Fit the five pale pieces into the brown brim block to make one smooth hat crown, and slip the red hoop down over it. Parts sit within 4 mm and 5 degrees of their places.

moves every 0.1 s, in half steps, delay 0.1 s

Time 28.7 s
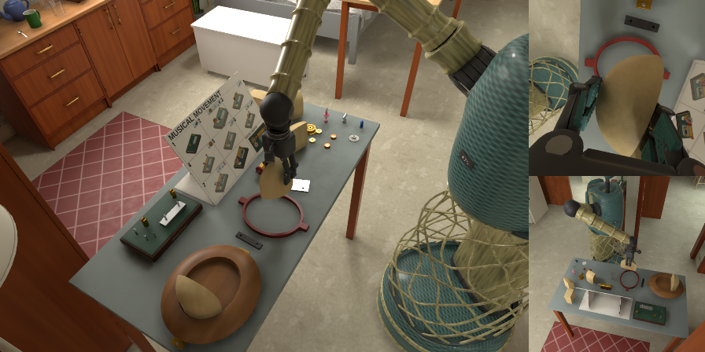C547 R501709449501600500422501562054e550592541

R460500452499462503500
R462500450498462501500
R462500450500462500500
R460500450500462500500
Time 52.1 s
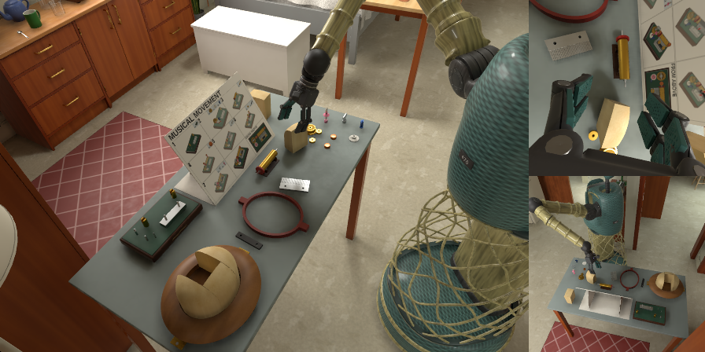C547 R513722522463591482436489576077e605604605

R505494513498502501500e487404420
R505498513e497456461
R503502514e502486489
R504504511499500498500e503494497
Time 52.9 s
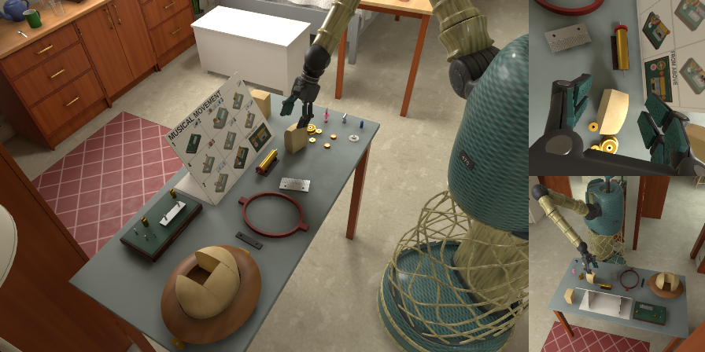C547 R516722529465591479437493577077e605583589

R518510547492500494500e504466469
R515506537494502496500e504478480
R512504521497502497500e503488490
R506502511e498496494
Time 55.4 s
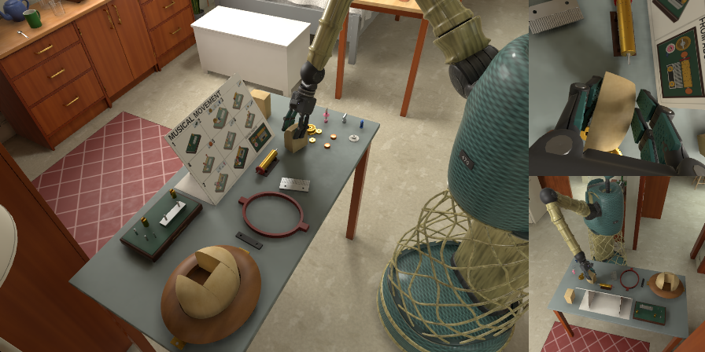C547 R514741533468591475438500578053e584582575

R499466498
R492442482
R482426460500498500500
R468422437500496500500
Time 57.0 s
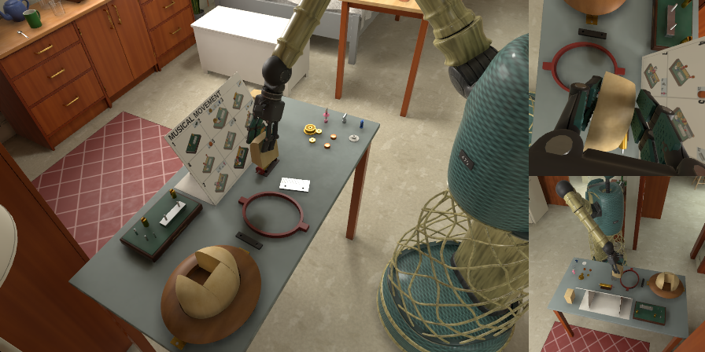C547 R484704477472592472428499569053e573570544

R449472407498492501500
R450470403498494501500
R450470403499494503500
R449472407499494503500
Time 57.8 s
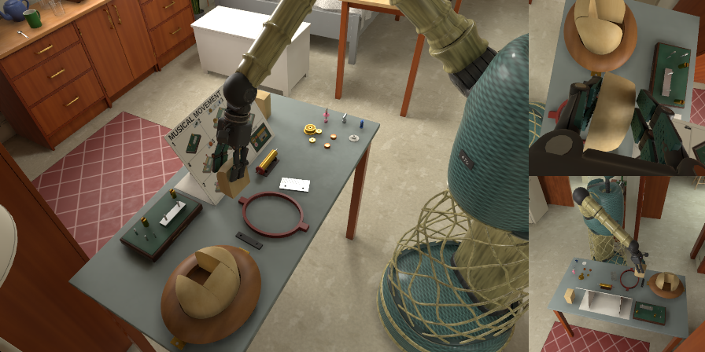C547 R462693436476592469421500561053e555577520

R449496401499494503500
R448502404498494501500
R448510404498494501500e454554433
R448516404499494503500e453562430
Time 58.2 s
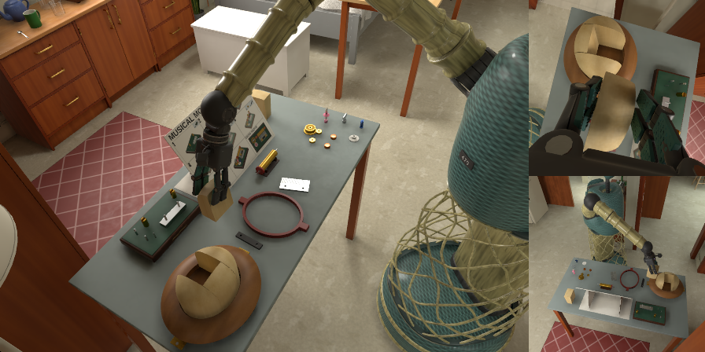C547 R453692417477592468418500557053e546586505

R448520404499492503500e459564423
R450524409499494503500e463566424
R454526416499494503500
R465522436
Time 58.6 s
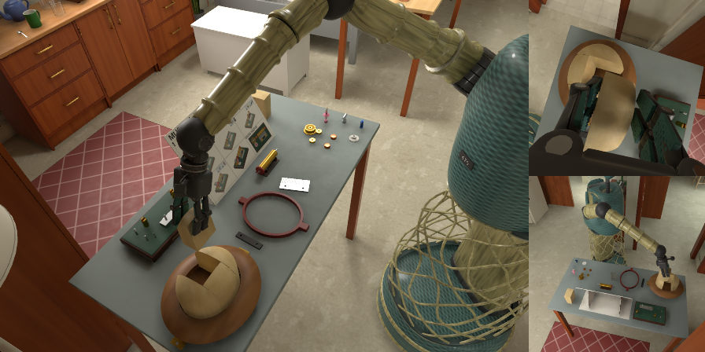C547 R440697394479592466415500553053e537600488

R476516455499498503500
R488508477499498503500
R496500493
hold
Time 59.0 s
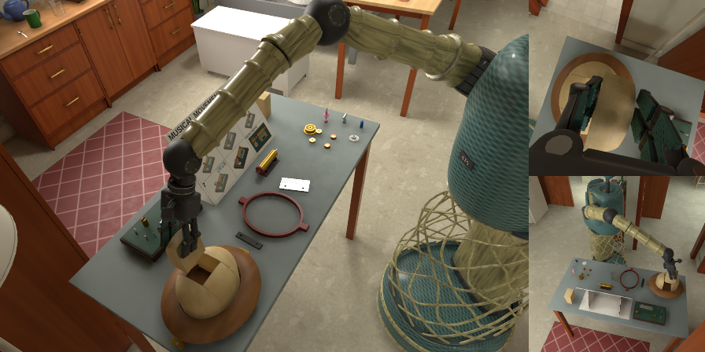C547 R435701384480591465414500551053e533609479

hold
R501512502
R499526504
R500532506500502500500
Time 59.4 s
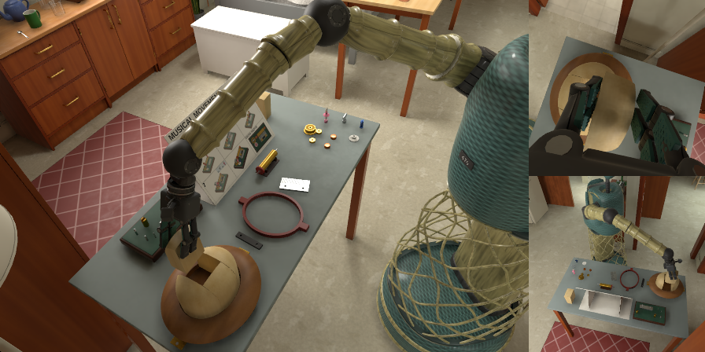C547 R434701384479591465414500550053e533609479

R499528504
R500536500
R500550500
R500564500
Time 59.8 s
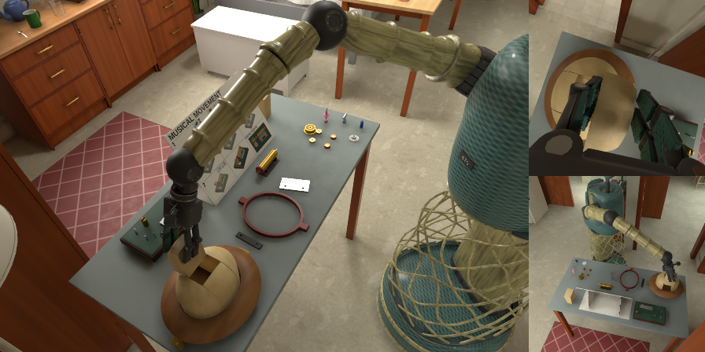C547 R434709384479591465414500551053e531613478

R500568500
R500564500
R502556499
R502542499
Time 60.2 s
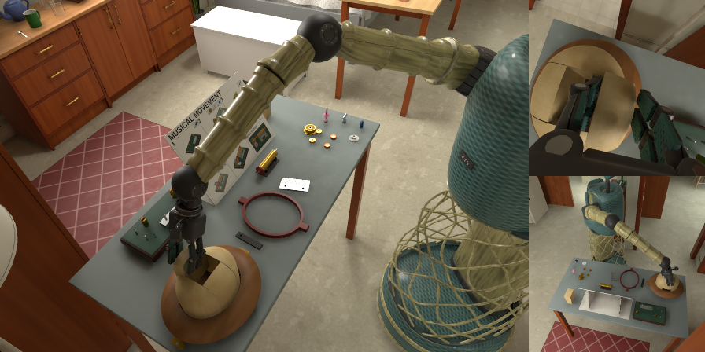C547 R434723385479591465414500551053e529620477

R503532501
R501522497
R500520500
R501512502
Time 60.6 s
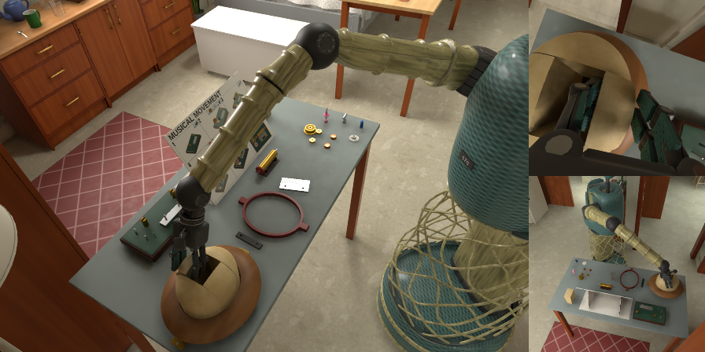C547 R434731384479591465414500551053e527624476

hold
R501500502
hold
R500500500502500499514
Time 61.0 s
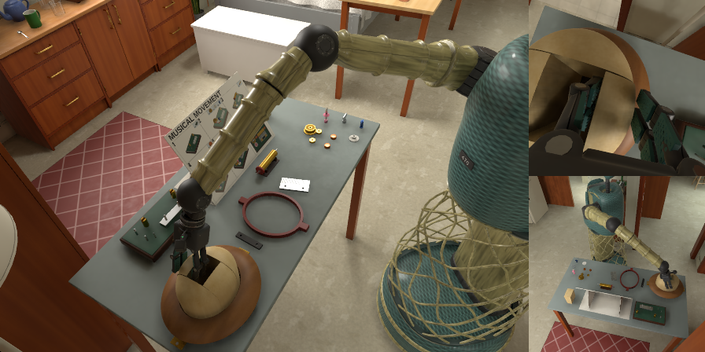C547 R434733384479591465414500551053e527625476

hold
R500500500
hold
R501498502
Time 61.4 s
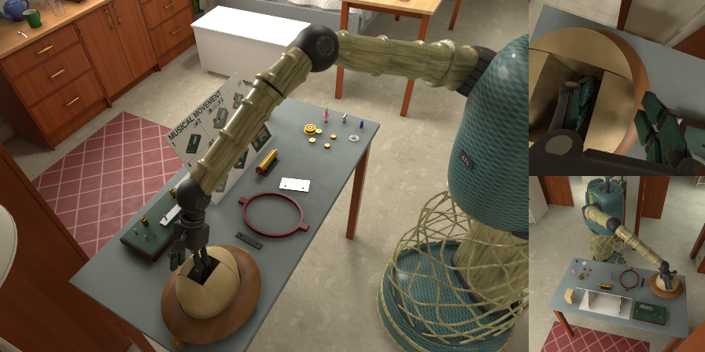C547 R434733385479591465414500551067e527625475

R506482504
R510462509
R513434521e512452534
R519414531
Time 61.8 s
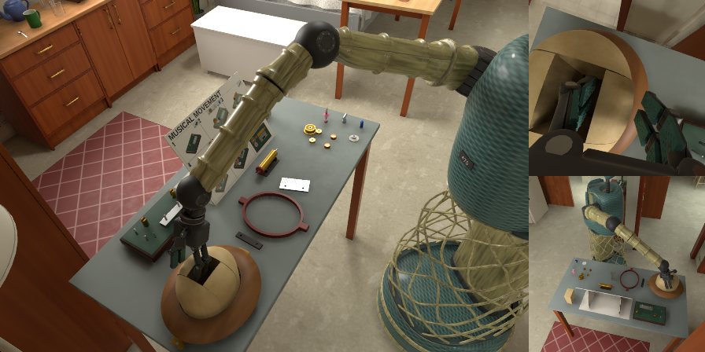C547 R435729386479591465414500551067e528622477

R522410547501500502500
R526422563503500503500
R527458584506500506500
R526492601511502507503
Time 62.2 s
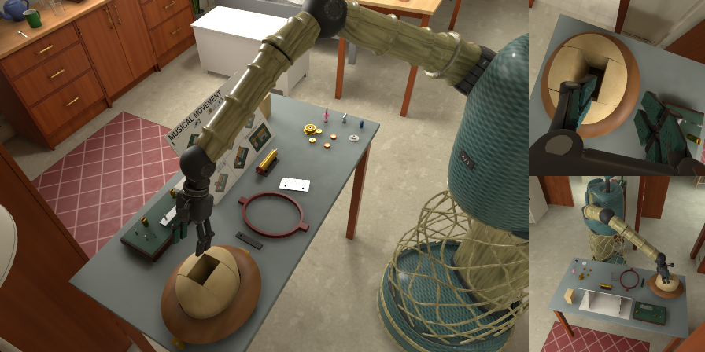C547 R439714393478591466414498551067e533606487

R531508608511502507500
R535508609511502507505
R539506607511502509500
R540504605511504509505
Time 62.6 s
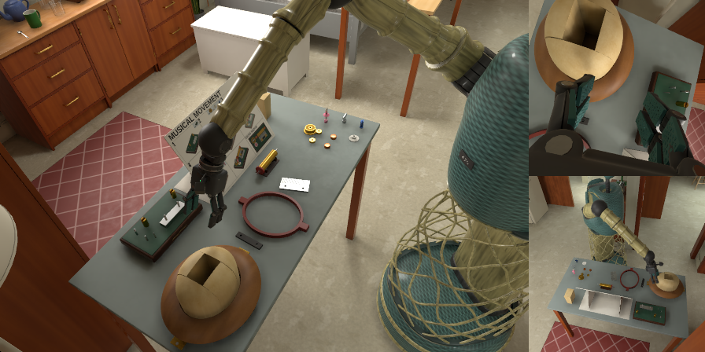C547 R446712418471592473415489552074e541592498

R542504604511504509500
R542504604511502509505
R542504604513502508500
R544504603513504506504
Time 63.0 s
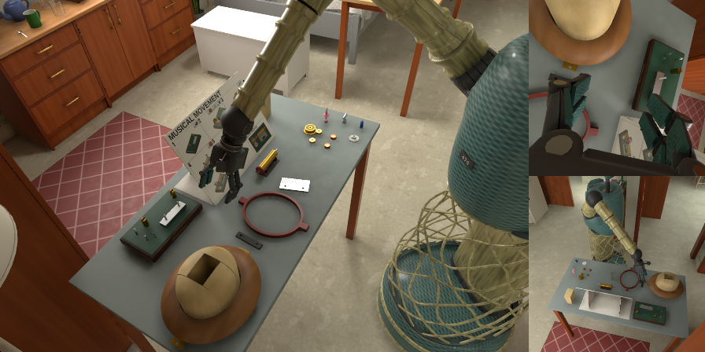C547 R454713438465591479417480553081e551580503

R545502601511504507500
R545502601511502507504
R544502603510502505500
R543502602510502505504
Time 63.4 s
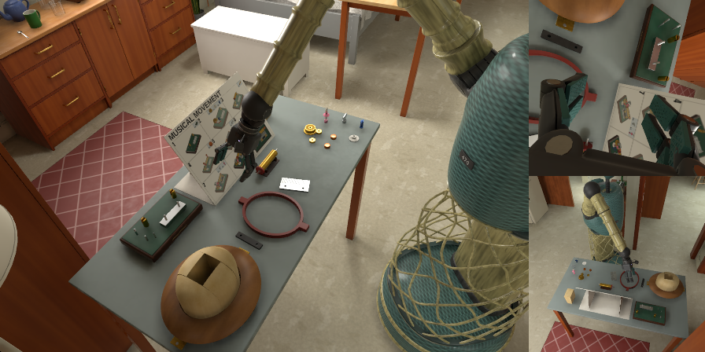C547 R464713463458590487420470552090e560570502

R542504604510502503500
R542502604511502501500
R542502604510502499500
R542504604508502499504
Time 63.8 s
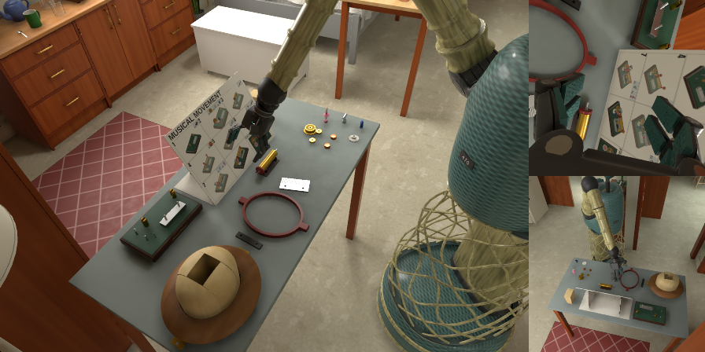C547 R473714485456589494422465551094e567564505

R542504604508502497500
R542502604507502496500
R540502605506502494500e528496581
R542504604506502492500
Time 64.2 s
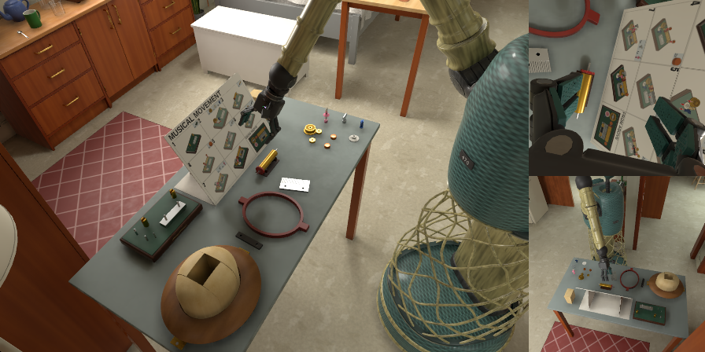C547 R482714508457590499422463550098e573561515

R541504607505502490500
R540502605505500490500
R538502605506500487500
R534504607506502485500
